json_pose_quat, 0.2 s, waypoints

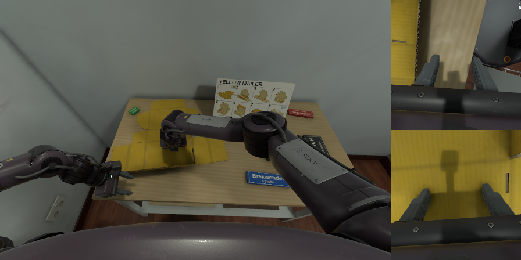R 530 101 19, 34 4 -94, 12 -99 0, 80. L 315 259 84, 6 -42 -90, -99 -13 0, 50. Base. Head 0 54. Camera 126 3 718, 58 0 -81, 0 -100 0
{"right": {"position": [0.530, 0.101, 0.019], "rotation": [0.009, -0.983, -0.061, -0.174], "gripper": 0.080}, "left": {"position": [0.315, 0.259, 0.084], "rotation": [0.143, 0.732, -0.645, 0.165], "gripper": 0.050}, "base": [0.000, 0.000, 0.000], "head": [0.001, 0.949]}

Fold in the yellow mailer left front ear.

{"right": {"position": [0.531, 0.101, 0.014]}, "left": {"position": [0.321, 0.263, 0.045], "rotation": [0.144, 0.732, -0.645, 0.166]}, "base": [0.000, 0.000, -0.001], "head": [0.002, 0.950]}
